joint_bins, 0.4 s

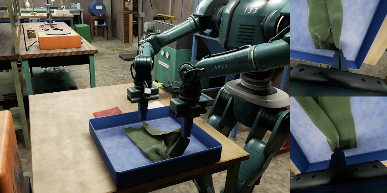R joints 63 20 -77 84 65 -90 -26, 477 -63 68, -1 -1 -100, 100 -6 -1, 2. L joints 91 37 -113 106 83 -68 -24, 425 148 90, 1 0 -100, -100 8 -1, 2. Torso joints 440. Base. Camera 891 757 518, -43 -83 -37, -89 45 2

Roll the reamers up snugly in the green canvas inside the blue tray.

124 137 128 153 126 123 142 10 125 131 125 132 122 131 130 11 128 128 128 128
